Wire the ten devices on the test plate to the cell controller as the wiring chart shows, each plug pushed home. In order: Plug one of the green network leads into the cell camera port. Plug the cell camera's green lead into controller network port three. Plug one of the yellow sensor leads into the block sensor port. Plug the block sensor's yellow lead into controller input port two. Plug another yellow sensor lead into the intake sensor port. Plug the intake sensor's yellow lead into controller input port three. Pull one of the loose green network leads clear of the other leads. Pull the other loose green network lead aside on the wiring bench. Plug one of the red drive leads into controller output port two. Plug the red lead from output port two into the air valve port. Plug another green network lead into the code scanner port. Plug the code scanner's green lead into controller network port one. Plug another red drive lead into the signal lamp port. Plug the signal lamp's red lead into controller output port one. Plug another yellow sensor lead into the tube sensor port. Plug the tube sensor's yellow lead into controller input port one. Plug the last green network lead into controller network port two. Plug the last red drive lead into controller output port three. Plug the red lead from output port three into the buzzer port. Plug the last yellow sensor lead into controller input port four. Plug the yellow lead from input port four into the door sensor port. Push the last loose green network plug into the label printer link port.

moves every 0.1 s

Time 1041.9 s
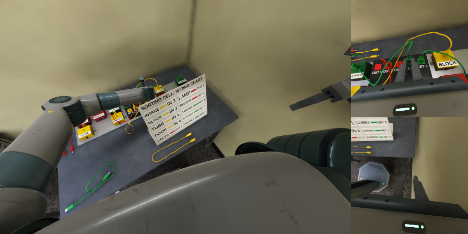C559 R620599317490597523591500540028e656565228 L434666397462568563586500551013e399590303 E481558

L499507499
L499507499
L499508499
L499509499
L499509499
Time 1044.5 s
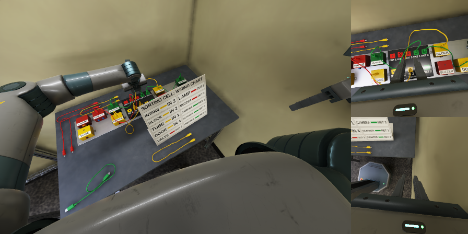C559 R620599317490597523591500540028e656565228 L432645380478590538586500550028e382571300 E481558

L467499476479500488500
L466503477479500488500
L466504477479499488500
L465505476479499487500
L462505474481500488500
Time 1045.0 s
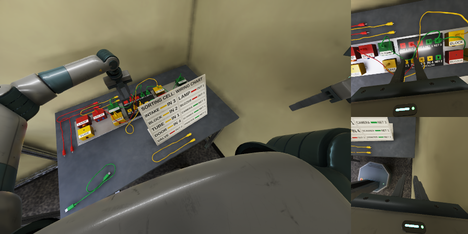C559 R621599317490597523591500540028e656565228 L418646371495600508586500551028e374569295 E481558

L457505470484500490500
L451505465489500494500
L446505461
L444504457
L444503456
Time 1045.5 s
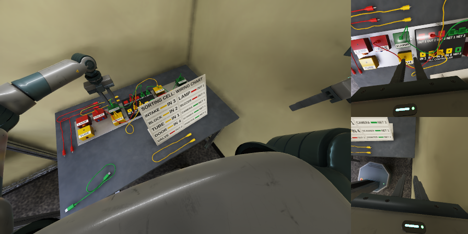C559 R621599317490597523591500540028e657565228 L397648356504600493586500551028e362571283 E481558

L445502455
L445502455500499500500
L445501453
L446500452e469492449
L447499452
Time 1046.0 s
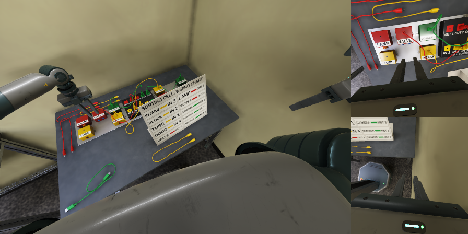C559 R621599317490597523591500540028e657565228 L374649337504600493586500551028e346569261 E481558

L448498452
L448498451
L449498450
L449499450
L449501451
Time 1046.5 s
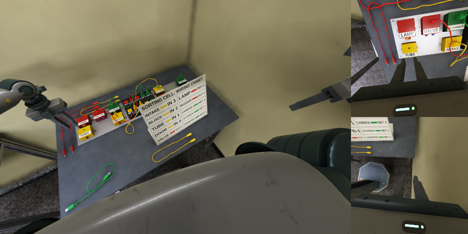C559 R621599317490597523591500540028e657565228 L352649317504600493586500551028e337566239 E481558

L450507451
L452515453
L456527457
L462537463
L472541473
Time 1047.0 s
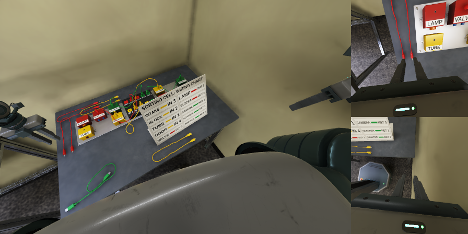C559 R621599317490597523591500540028e657565229 L332657298505600493586500552028e334566222 E481558

L482537482e501509495
L492525491e501506500
Le500500502
L500503498
hold
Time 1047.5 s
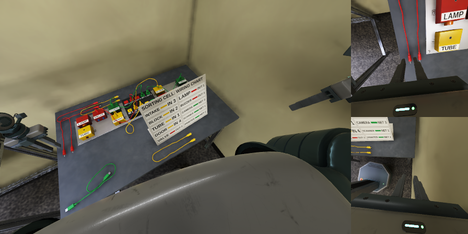C559 R621599317490597523591500540028e657565228 L328667294504600493586500551028e334568221 E481558

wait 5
L501499500
hold
L501499500
L501499500
hold
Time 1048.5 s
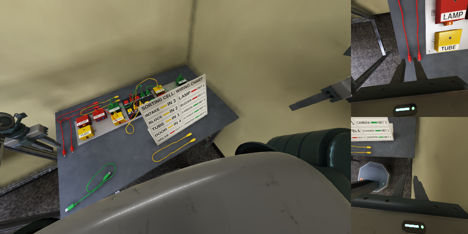C559 R621599317490597523591500540028e657565229 L328667294504600493586500552028e334567221 E481558

hold
hold
L501503498497500498500
L502508496493500496500
L502513495488501493500
L502515494485501491500
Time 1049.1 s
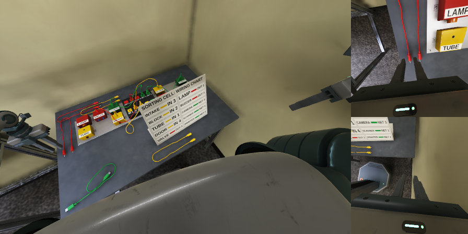C559 R621599317490597523591500540028e657565229 L328670293510598484586500551028e335570226 E481558

L502516495484501490500
L502516495484500491500
L502516496484500491500
L502516496486500492500
L502516498490501495500
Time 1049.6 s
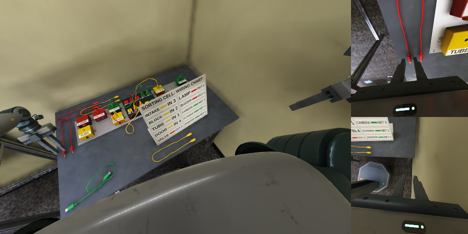C559 R621599317490597523591500540028e657565228 L329677291523590462586499551028e342578245 E481558

L501516498
L501511499
hold
hold
hold
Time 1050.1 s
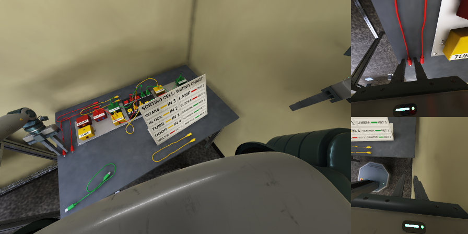C559 R621599317490597523591500540028e657565228 L329681291524588459586500550028e345582250 E481558

L500499499500500500472
hold
hold
hold
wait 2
L501484501502499501500
